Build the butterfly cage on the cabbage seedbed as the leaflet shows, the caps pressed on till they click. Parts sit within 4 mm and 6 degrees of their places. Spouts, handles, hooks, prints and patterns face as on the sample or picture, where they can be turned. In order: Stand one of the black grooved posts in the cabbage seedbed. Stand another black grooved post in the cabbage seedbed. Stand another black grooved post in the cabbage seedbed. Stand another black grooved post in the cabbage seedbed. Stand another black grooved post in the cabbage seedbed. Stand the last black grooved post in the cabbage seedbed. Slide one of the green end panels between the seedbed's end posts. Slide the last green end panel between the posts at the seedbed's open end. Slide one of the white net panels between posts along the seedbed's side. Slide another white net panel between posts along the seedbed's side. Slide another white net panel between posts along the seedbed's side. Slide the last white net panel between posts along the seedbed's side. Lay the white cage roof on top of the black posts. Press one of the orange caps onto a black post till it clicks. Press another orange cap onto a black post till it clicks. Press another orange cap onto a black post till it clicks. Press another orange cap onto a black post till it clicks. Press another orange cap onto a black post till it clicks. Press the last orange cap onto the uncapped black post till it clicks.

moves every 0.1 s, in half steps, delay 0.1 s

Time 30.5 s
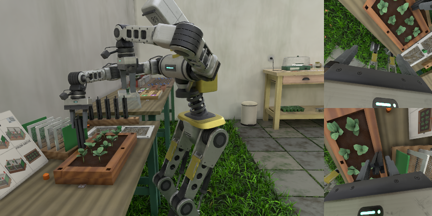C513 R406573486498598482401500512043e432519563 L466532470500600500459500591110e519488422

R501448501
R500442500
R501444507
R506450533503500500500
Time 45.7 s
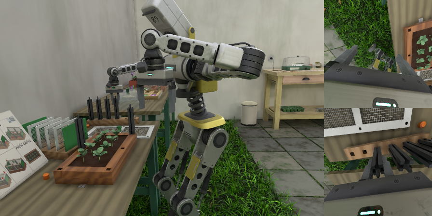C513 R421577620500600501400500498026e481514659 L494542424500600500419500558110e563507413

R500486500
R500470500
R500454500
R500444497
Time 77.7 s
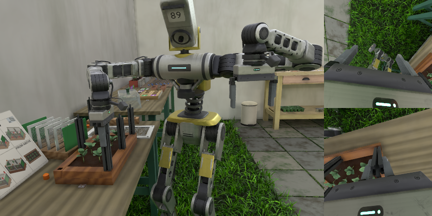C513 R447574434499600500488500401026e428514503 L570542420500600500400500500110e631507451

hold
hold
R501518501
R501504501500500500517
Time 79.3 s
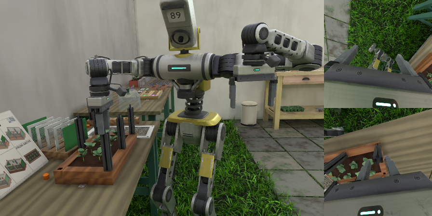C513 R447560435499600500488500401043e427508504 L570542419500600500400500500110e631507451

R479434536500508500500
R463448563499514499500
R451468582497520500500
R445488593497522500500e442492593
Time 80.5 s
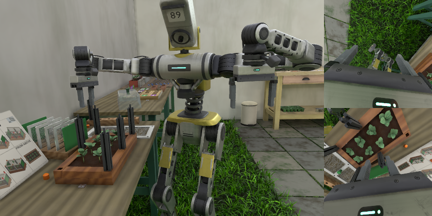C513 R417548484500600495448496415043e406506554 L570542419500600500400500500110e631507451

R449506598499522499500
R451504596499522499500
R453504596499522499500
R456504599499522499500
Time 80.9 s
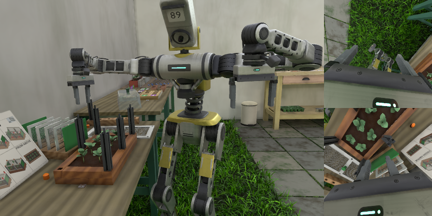C513 R406549505500600493435495424043e408510576 L570542419500600500400500500110e631507451

R457504601499524499500
R460504601497524500500
R463504601499522499500e550528576
R466506604497522497500e550532565
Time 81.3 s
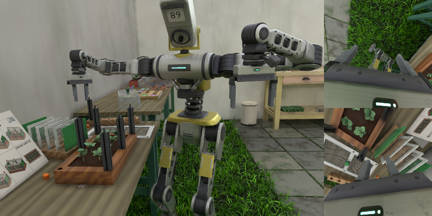C513 R397550526499600491423494437043e417514596 L570542419500600500400500500110e631507451

R467506605497524497500
R470504605497524497500
R473504605499522499500e558494555
R476504605499522499500e563474556
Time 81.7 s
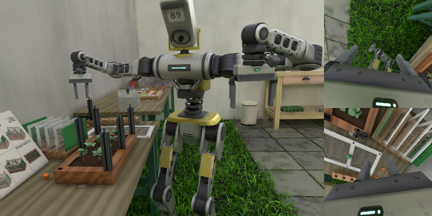C513 R391551549500599488413494451043e428520609 L570542419500600500400500500110e631507451

R477504607499524499500e558468547
R479504605497524497500e553486535
R480504607499522496500e547490530
R480504607497522497500e543480525
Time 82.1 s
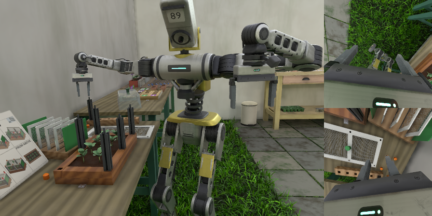C513 R386552571500599487406495467043e441516620 L570542419500600500400500499110e631507451

R480504607499522499500
R481504606497522497500
R480506604499522496500
R480506604499522496500
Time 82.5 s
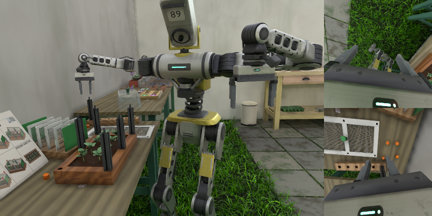C513 R382553591500599485402497480043e448513624 L570542419500600500400500500110e632506451

R482508600500522497500e500502500
R483516593499520499500
R483522582499516499500
R490524556499510499500
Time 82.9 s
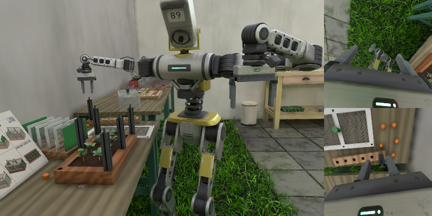C513 R378555615500599483400499498043e449513624 L570542419500600500400500500110e631507451

R495522530501506499500
R497514511
hold
R500502500500500500500
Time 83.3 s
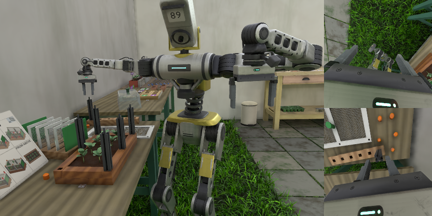C513 R376559621500599483400500502043e448514623 L570542419500600500400500499110e631507451

hold
hold
hold
R499512499500502500500
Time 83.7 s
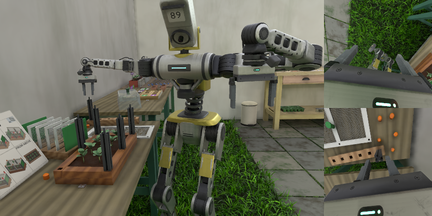C513 R376559621500599483400500502043e448514623 L570542419500600500400500500110e631507451

R499524499
R499540499500502500500
R499552499499502501500
R500558500e503530500
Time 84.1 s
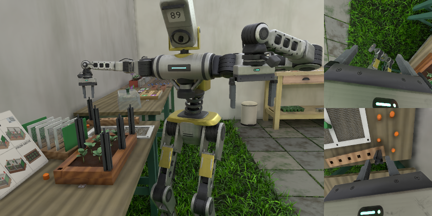C513 R376566621500599483400500503043e448515623 L570542419500600500400500500110e631507451

R500556500
R500544500
R500530500
R500514500
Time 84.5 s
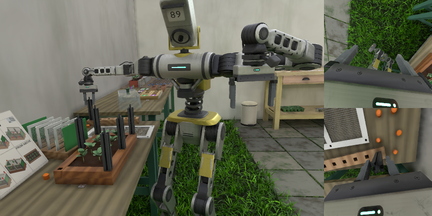C513 R376576621499598482400500503043e448520623 L570542419500600500400500500110e632506451

R500506500
hold
R500500500500500500460
R500498500500500500460
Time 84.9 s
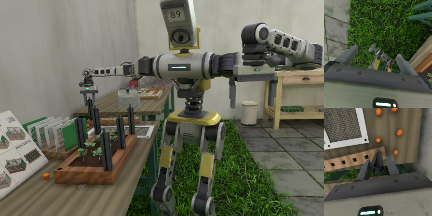C513 R376577621499598482400500503043e448521623 L570542419500600500400500500110e632506451

R500498500500500500468
hold
hold
R500500500
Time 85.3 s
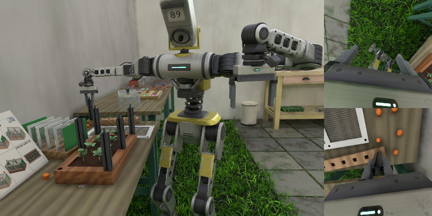C513 R376577621499598482400500503026e448521623 L570542419500600500400500500110e632506451

hold
hold
hold
R500484500
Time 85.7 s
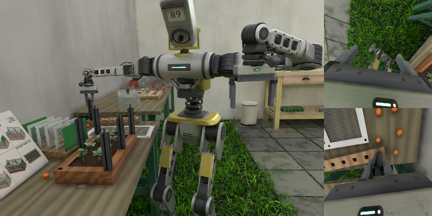C513 R376577621499598482400500503026e448521623 L570542419500600500400500500110e632506451

R500468500
R500454500
R502444496
R502436476
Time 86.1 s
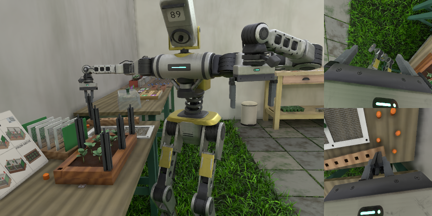C513 R376570621499598482400500503026e448518624 L570542419500600500400500500110e632506451

R507434452500502500500e504484504
R509440425e504490502
R513446408e497494500
R511452398
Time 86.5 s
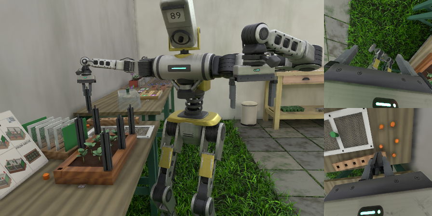C513 R378557609499599483400500504026e449515624 L570542419500600500400500499110e631507451

R512456396499502499500
R513456394
R513458397e476474487
R513458397499502501500e474468484
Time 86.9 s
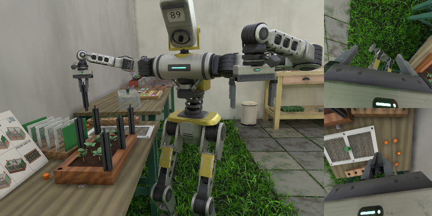C513 R380547587499599483400500505026e446512623 L570542419500600500400500500110e631507451

R514458396e465478478
R513458394e451492469
R513460394e447498465
R512466393499502499500e442498456
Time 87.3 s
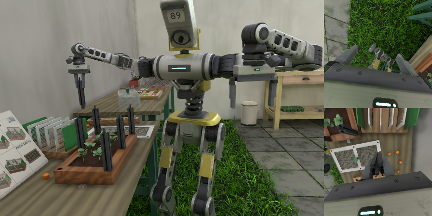C513 R383538565499598483400500506026e439508618 L570542419500600500400500499110e631507451

R513470391e438506449
R515476390500502500500
R515480390
R513488389500502500500
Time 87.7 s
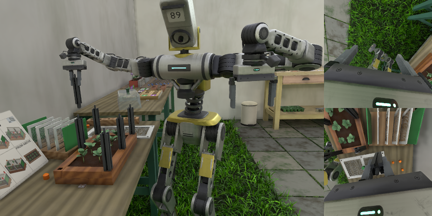C513 R387533541499599483400500507026e426508607 L570542419500600500400500500110e631507451

R513492389
R513500389
R513504389499502501500
R513512389
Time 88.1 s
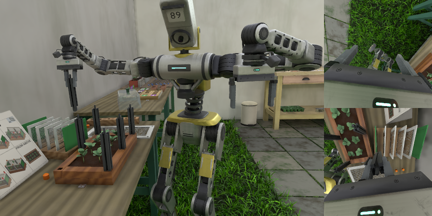C513 R389531521499599483400500508026e413512589 L570542419500600500400500500110e631507451

R513516389e472512406 Le500502500
R515522390500502500500e479510407
R513526391e486510409
R513532391
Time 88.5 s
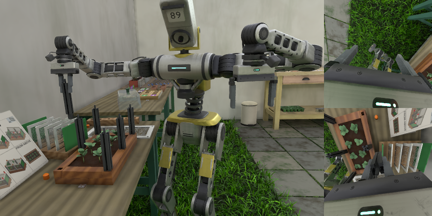C513 R392535497498599483400500509026e406515568 L570542419500600500400500500110e631507451

R512532393
R513532394497502500500
R514532393
R513532394
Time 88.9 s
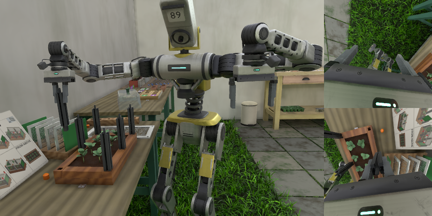C513 R396543471499598483401500511026e406518548 L570542419500600500400500500110e631507451

R512534396500502500500
R510538403
R511546413
R509556428499500501500
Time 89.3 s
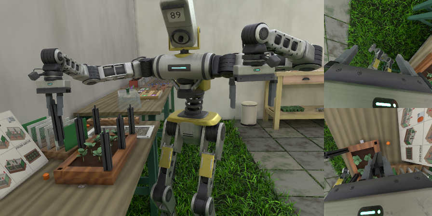C513 R398551449499599483401501512026e411519528 L570542419500600500400500499110e631507451

R506562445
R501554466
R499538487
R499520499
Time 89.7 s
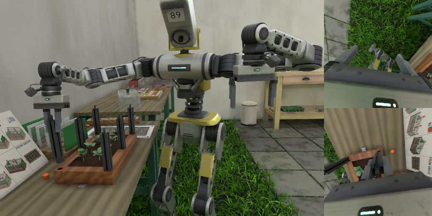C513 R400562439498598483401500512026e417522518 L570542419500600500400500500110e631507451

R500508500
hold
R500500500
hold
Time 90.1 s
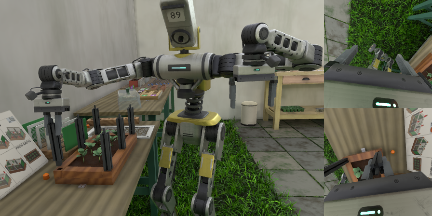C513 R400564439498598482401500512026e417523518 L570542419500600500400500500110e631507451

hold
R500506500
R501514501
R501518501501500501500
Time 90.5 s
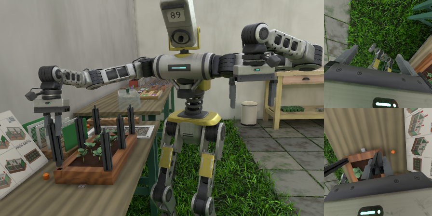C513 R400565439498598482401500512026e417524518 L570542419500600500400500500110e631507451

R500516500
R500518500
R500522500
R500524500
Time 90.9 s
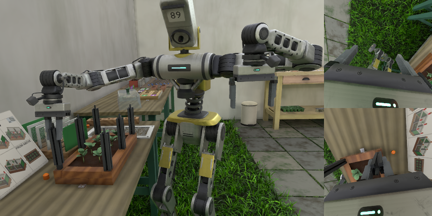C513 R400569439498598483401500512026e417525518 L570542419500600500400500500110e631507451

R500532500
R500538500
R499540501
R499536501
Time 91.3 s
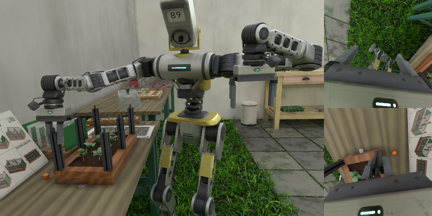C513 R400574439497598483401499512026e417527518 L570542419500600500400500500110e631507451

R499536501
hold
R499538501
hold
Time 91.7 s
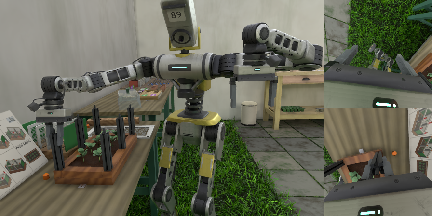C513 R400574439498598482401500512026e417528518 L570542420500600500400500500110e631507451

hold
R499520501
R499504501503502500517
R499500501
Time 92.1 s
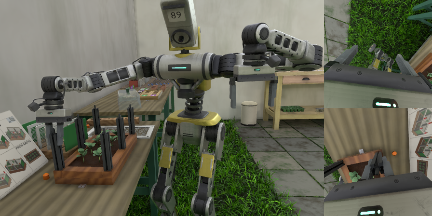C513 R400574439498598482401500512026e417528519 L570542419500600500400500499110e631507451

hold
R503496500
hold
hold
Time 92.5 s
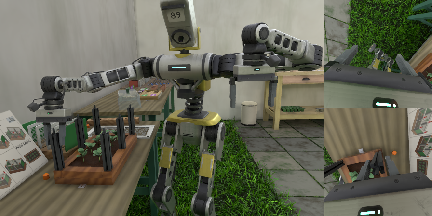C513 R400574439497598483401500512043e417528518 L570542419500600500400500499110e631507451

hold
R500486500
R500470500
R500454500
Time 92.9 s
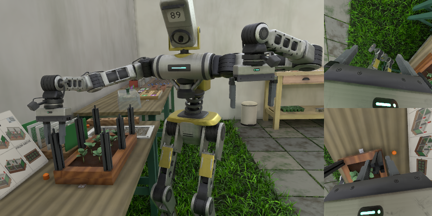C513 R400572439497599483401500512043e417527518 L570542419500600500400500500110e631507451

R499446501
R499440501
R498442507500500500495
R495450535501502499500
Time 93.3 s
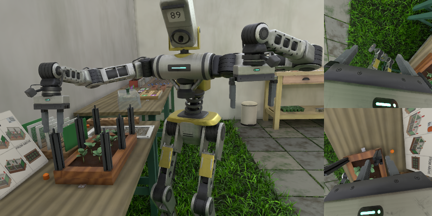C513 R400560439497598483401499512041e417522518 L570542419500600500400500500110e631507451

R488460569506506497494
R482474597509508497500
R481488608509508497496
R480498613509508497500
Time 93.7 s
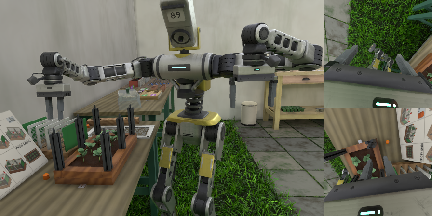C513 R397553455498599487401500517028e412520527 L570542419500600500400500500110e631507451

R480500613510508496500
R481502614510510496500
R481502611509510497500
R481508608510508499500
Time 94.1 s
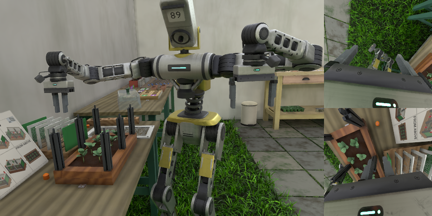C513 R393552479499600493403500523028e406521547 L570542419500600500400500500110e631507451

R482516600510508499500
R486532584509506497500
R488548566506504497500
R493546539504504499500
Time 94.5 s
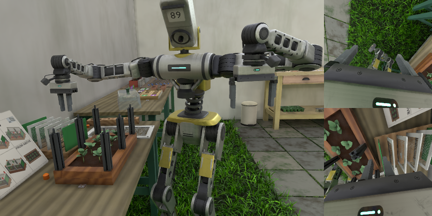C513 R389557499499600499404500528028e406520565 L570542419500600500400500499110e631507451

R497536517
R500520503
R499510501
hold
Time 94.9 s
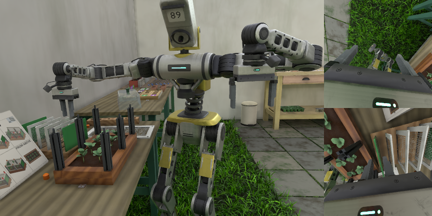C513 R388564502500600500404500529028e407521571 L570542419500600500400500499110e631507451

hold
hold
R500510500
R500522500
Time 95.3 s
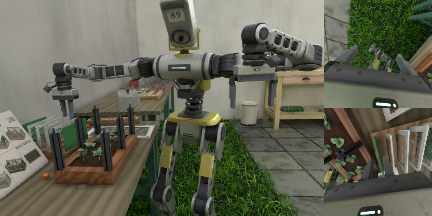C513 R388564502500600500404500529028e407521571 L570542419500600500400500500110e631507451

R500538500500498500500
R499550499
R500556500
R500554500
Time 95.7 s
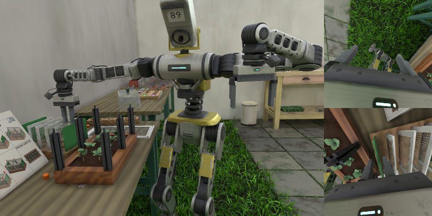C513 R388573502500600500404500529028e408522571 L570542419500600500400500500110e631507451

R500542500
R500528500
R500514500
hold
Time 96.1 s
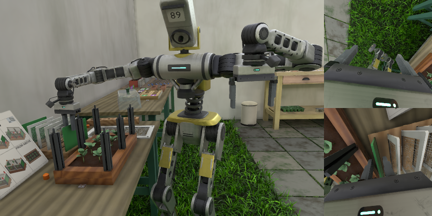C513 R388581502500600500404500529028e408524572 L570542419500600500400500500110e631507451

hold
R500500500500500500472
hold
hold
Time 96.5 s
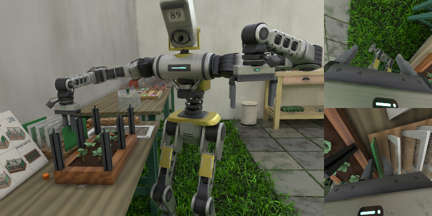C513 R388581502500600500404500529011e408524572 L570542419500600500400500500110e631507451

hold
hold
hold
R500486500
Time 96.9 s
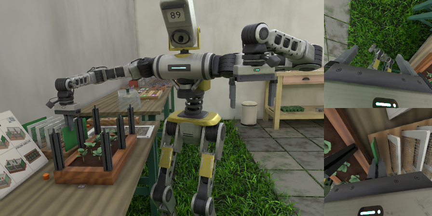C513 R388581502500600500404500529004e408524572 L570542419500600500400500500110e631507451

R500470500
R500454500
R501446499
R502438496
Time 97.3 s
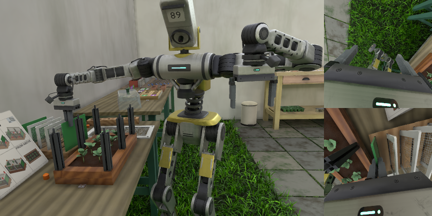C513 R388574502500600500404500529004e408523572 L570542419500600500400500500110e631507451

R502432490500494500500
R504418469500482500500
R509408448501470499500
R514408424501456499500e491478412
